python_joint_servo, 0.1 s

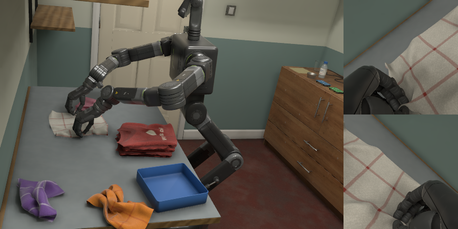R joints 73 11 -83 78 38 -65 62, 576 55 15, 2 6 -100, 98 22 3, 1, tips 16 45 121, 20 60 124, 4 62 125, -12 58 122, -28 60 109. L joints 84 56 -100 102 45 -51 69, 541 265 14, 2 -5 -100, -100 -5 -2, 0, tips 16 -45 121, 21 -59 124, 4 -60 124, -12 -57 121, -27 -59 109. Torso joints 274. Base. Camera 586 1742 784, -26 -88 -40, -96 23 13
right.servo_j([1.269, 0.185, -1.446, 1.355, 0.660, -1.131, 1.081])
right.gripper.move(0.001)
right.move_thumb(0.016, 0.045, 0.121)
right.move_index(0.020, 0.060, 0.124)
right.move_middle(0.004, 0.062, 0.125)
right.move_ring(-0.012, 0.058, 0.122)
right.move_little(-0.028, 0.060, 0.109)
left.servo_j([1.460, 0.981, -1.748, 1.787, 0.782, -0.897, 1.209])
left.gripper.move(0.000)
left.move_thumb(0.016, -0.045, 0.121)
left.move_index(0.021, -0.059, 0.124)
left.move_middle(0.004, -0.060, 0.124)
left.move_ring(-0.012, -0.057, 0.121)
left.move_little(-0.027, -0.059, 0.109)
torso.move(0.274)
base.move(0.000, 0.000, 0.000)

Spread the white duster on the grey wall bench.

right.servo_j([1.269, 0.186, -1.445, 1.357, 0.665, -1.135, 1.080])
right.gripper.move(0.000)
right.move_thumb(0.016, 0.051, 0.118)
right.move_index(0.020, 0.054, 0.122)
right.move_middle(0.004, 0.059, 0.123)
right.move_ring(-0.012, 0.059, 0.122)
left.servo_j([1.464, 0.982, -1.746, 1.791, 0.789, -0.903, 1.205])
left.move_thumb(0.016, -0.053, 0.118)
left.move_index(0.021, -0.053, 0.122)
left.move_middle(0.004, -0.059, 0.124)
left.move_ring(-0.012, -0.056, 0.121)
